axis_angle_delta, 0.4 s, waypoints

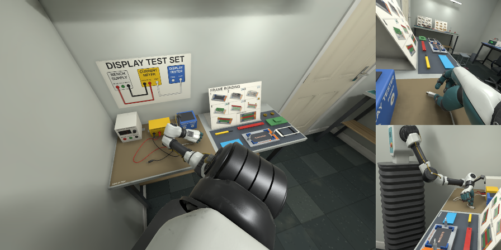R 293 -554 27, -3 -50 -87, -92 -33 22, 0, tips 11 40 122, 21 64 121, 6 44 74, -10 40 66, -21 39 60. Base. Head -55 46. Camera 37 -71 706, 40 -57 -72, -82 -57 0

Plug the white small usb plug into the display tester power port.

position: 0.0 0.0 0.0; gripper: 1.2; thumb: -0.2 -1.0 0.1; index: 0.0 0.7 0.4; ring: 0.0 0.0 0.0; little: 0.0 0.0 0.0
base: 0.0 0.0 0.0
